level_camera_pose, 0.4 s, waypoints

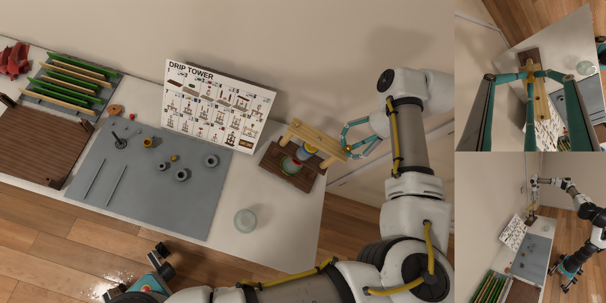R 449 668 297, -3 100 -1, -96 -3 -27, 16, tips 0 -13 199, 13 8 199, -13 8 199. Base. Camera 1001, 10 92 37, 99 -10 0
R612667324497600499404497473016t500500500i500500500m500500500 B500500500

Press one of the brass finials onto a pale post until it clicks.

R612670324497600499404497473001t500510497i482490492m516493494 B501500500
